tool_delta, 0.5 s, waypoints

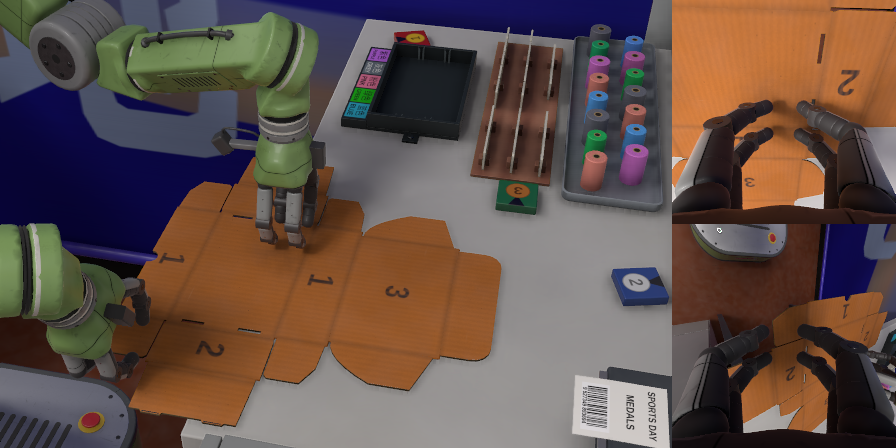R -247 763 736, 12 85 51, 20 -52 83, 31, tips 19 -24 147, 18 23 147, -18 23 147, -18 -23 147. L -65 774 939, 1 100 1, 22 -1 98, 26, tips 19 21 147, 18 -20 147, -18 -20 147, -18 20 147. Base. Camera 805, 0 63 77, 100 1 0

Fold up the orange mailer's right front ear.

R509500502499501500501t500499500i500500500m500500500r500500500 L500501501501500500501t500501500i500500500m500500500r500500500 B500500500
